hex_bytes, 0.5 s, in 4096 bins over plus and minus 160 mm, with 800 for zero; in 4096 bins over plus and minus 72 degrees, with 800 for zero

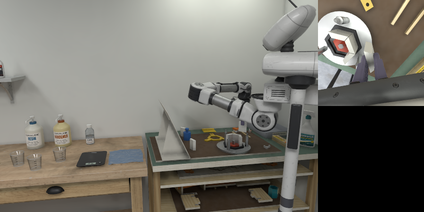R 518 438 1504, 1 100 0, 64 -1 77, 14. Base. Camera 1416, -1 21 98, 100 3 0

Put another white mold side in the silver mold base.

8AC28A7CC7FB7F77DEE77800800800
